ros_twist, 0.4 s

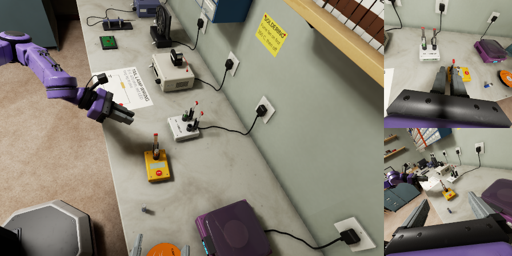R 503 -300 255, 42 86 -30, 85 -49 -21, 94. L 522 115 184, 80 -30 -51, -31 -95 6, 16. Camera 448 -359 783, 35 50 -79, 91 -36 17

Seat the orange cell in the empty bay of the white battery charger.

right_twist: {linear: {x: 0.000, y: 0.000, z: 0.000}, angular: {x: 0.00, y: 0.00, z: 0.00}}
right_gripper: {position: 0.094}
left_twist: {linear: {x: 0.031, y: -0.142, z: -0.105}, angular: {x: 0.22, y: 0.40, z: 0.30}}
left_gripper: {position: 0.016}
